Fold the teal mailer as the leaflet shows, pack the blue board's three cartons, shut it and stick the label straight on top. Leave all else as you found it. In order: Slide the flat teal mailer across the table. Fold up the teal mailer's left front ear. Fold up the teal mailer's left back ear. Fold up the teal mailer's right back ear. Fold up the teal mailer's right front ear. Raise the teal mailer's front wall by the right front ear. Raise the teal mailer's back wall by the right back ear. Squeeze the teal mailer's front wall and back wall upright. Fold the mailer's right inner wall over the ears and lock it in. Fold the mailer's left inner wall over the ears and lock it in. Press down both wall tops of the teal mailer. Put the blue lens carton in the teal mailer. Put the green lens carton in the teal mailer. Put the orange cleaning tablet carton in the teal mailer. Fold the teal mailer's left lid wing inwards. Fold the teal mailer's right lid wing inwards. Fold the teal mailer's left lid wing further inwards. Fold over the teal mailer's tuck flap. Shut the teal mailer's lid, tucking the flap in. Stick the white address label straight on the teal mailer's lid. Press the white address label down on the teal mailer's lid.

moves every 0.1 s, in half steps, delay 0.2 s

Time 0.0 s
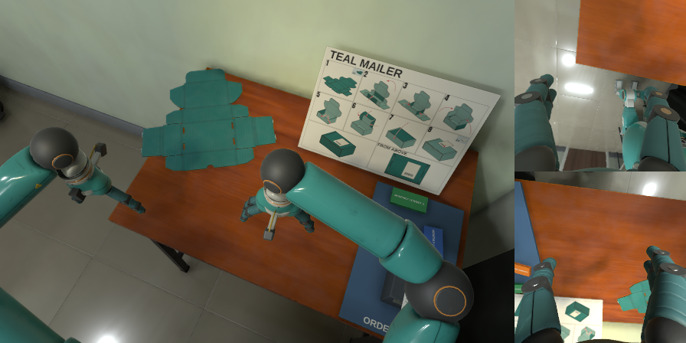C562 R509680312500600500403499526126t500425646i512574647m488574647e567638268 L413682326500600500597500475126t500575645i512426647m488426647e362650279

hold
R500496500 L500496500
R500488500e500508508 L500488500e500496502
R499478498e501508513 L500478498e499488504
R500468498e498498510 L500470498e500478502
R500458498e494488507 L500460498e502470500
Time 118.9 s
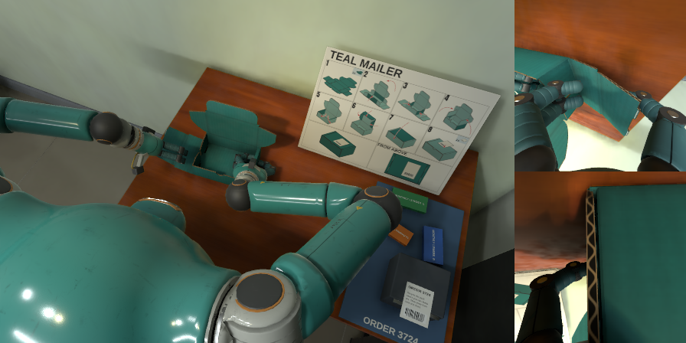C562 R498719372516564575404493526004t500488630i512510629m488509630e556657308 L441710374542589521413532538044t500531629i512470630m488470631e346646366

L559464483506492518500
R502516499 L551476485503494513500
L542484489t500499500
L534490494499502498500
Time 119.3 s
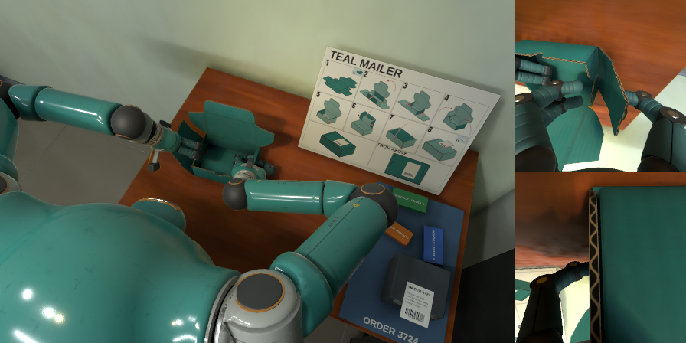C562 R497719373518564574403497526004t500488630i512510629m488509630e555657309 L453700371528592527408518535044t500532629i512470630m488470631e366648375

L534492494497504493500
L534492495491504488500
L534494495483506484500
L529498498479506485500
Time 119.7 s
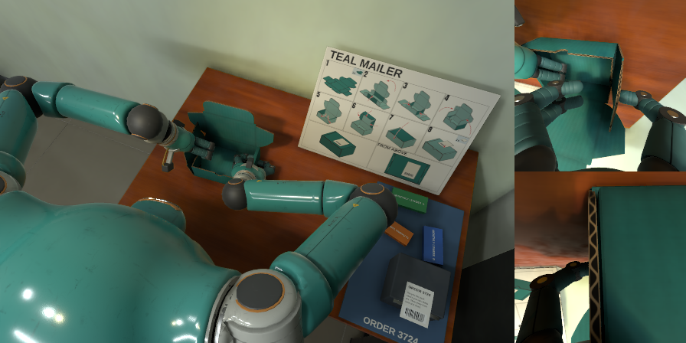C562 R497719373518564574404497526004t500488630i512510629m488509630e555657309 L460698370530592525409521535044t500531630i512470630m488470631e371649376

L525502498480506487500
L526510496486504491500
L526516494493502496500t500498500
L524522493
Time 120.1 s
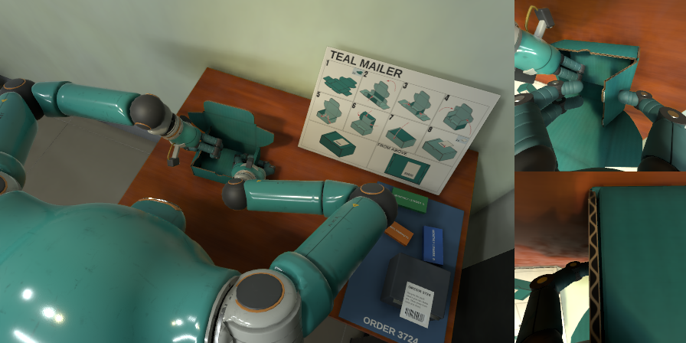C562 R497719372518564574404497526004t500488630i512510629m488509630e555657309 L466698369541591511413535535045t500532630i512470630m488470631e370651375

L520526494
L515530495t500498500
L511528496
L506518499
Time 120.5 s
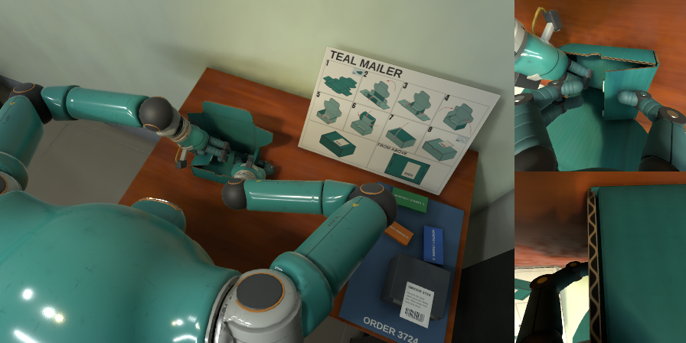C562 R497719373518564574404497526004t500488630i512510629m488509630e555657309 L471702367541591509414536535044t500531629i512470630m488470631e374655375

L502506500
L498486501
L488468506500500498500
L468462513505500497500t500501500
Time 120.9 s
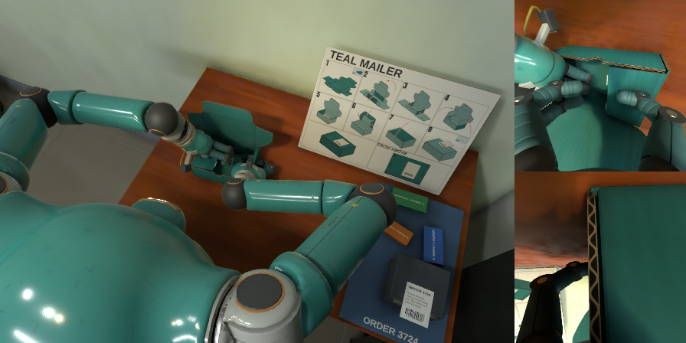C562 R497719373518565574404497526004t500488630i512510629m488509630e555657309 L472704367541591509413536535043t500530629i512470630m488470631e375655374

L450468519509500496500t500501500
L435484532509500496500e422466490
L427494543507500497500t500501500
L421500548504500499500
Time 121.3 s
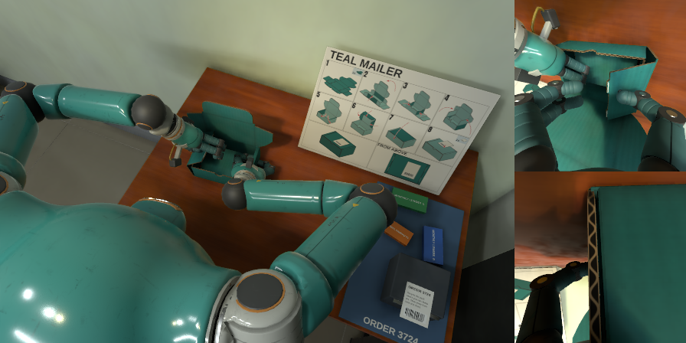C562 R497719373518564574404497526004t500488630i512510629m488509630e555657309 L464697370543589513414536537043t500530629i512470630m488470631e363649374

L423502548504500499500
L426502546504500499500
L426502546504500499500
L437502541504500499500
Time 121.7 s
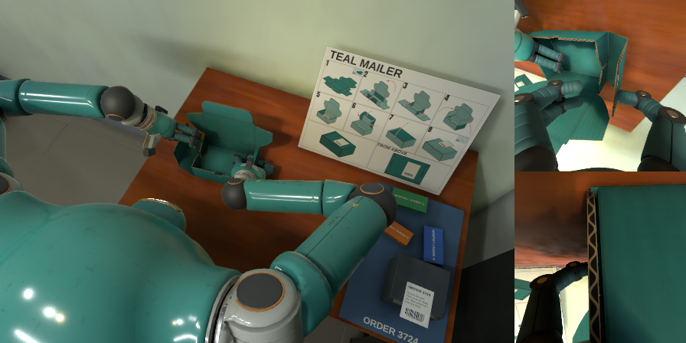C562 R497719373518564574404497526004t500488630i512510629m488509630e555657309 L447697379544588517415535538044t500531629i512470630m488470631e345641367

L452504532502500499500
L474502516
L492500506
hold
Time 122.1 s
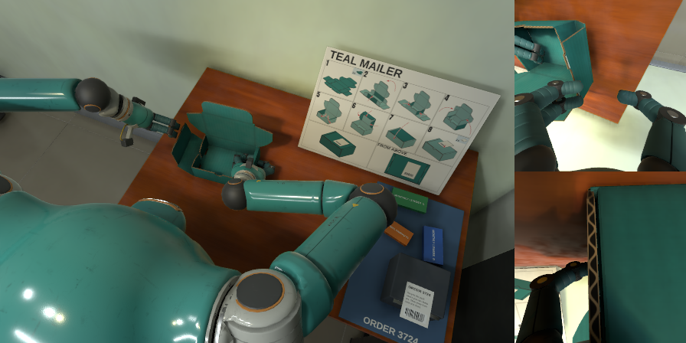C562 R497719373518564574404497526004t500488630i512510629m488509630e555657309 L434697387545587519415535539044t500531629i512470630m488470631e336635361

hold
hold
L501526502501500502500t500496500i500504500m500504500
L505550503t500496499i500502499m500503499
L518558500500500500500t500497500i500503500m500503500
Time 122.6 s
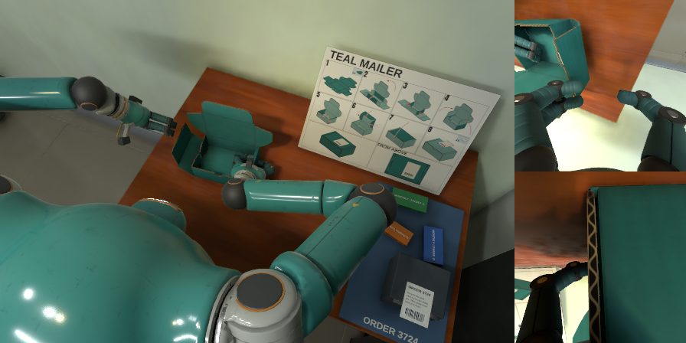C562 R497719372518564574404497526004t500489630i512510629m488509630e555657309 L434697387545587520415535540044t500531629i512470630m488470631e336636361

L531548497499502496500t500497499i500502499m500503499
L549526491496504491500t500493497i500506498m500506498
L562500488495504487500t500490496i500508497m500508497
L571490486497504487500t500493498i500506499m500506499
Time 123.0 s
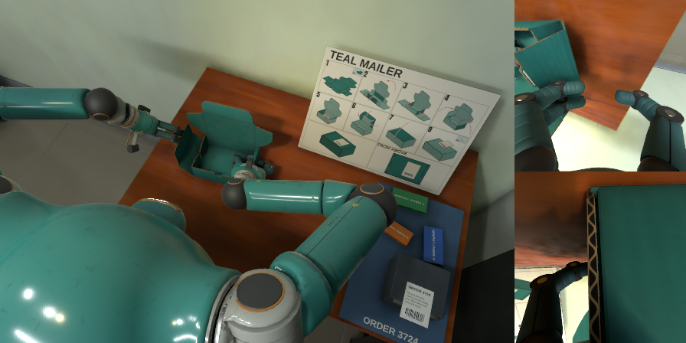C562 R497719373518564574404497526004t500488630i512510629m488509630e555657309 L439708387546587519416536540036t500527629i512474630m488474630e341645363

L571496486498504491500t500505503i500496503m500496502
L567504487i500493504
L560512487500500500500i500491504
L549520491503496507500
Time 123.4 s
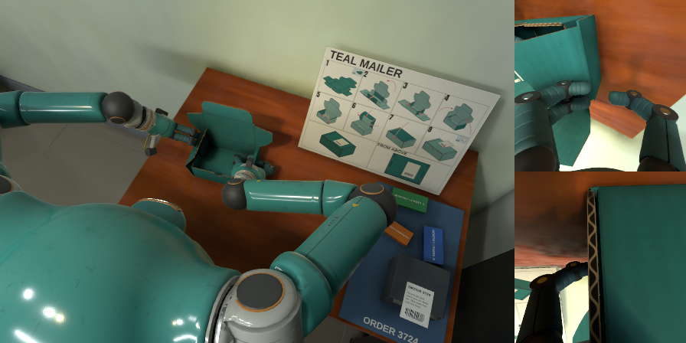C562 R497719372518564574404497526004t500488630i512510629m488509630e555657309 L454707384554583515421544542027t500522628i512478629m488478629e350652367

L541526493507494512500i500493503
L525530500513494515500
L514528503515492516500
L509526506518492512500
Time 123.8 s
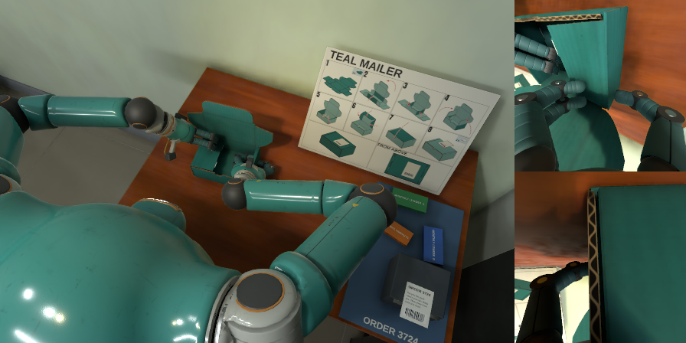C562 R497719372519565574404497526004t500488630i512510629m488509630e555657309 L463711382548585519417538541038t500527630i512471632m488474630e362658370

L506526508516494510500t500497500i500496501
L503520505511496507500t500495499i500500499m500502500
Lt500494498i500502499m500503499
L502504500i500505499
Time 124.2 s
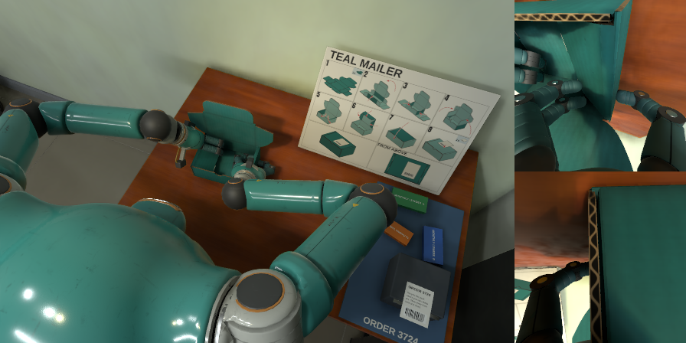C562 R498719372519565574404497527004t500488630i512510629m488509630e555657309 L464716384539586531412526540041t500528630i512467632m488474630e367662370

Li500505499m500502499
Lt500494499i500505499
Li500505499m500502500
Lt500493499
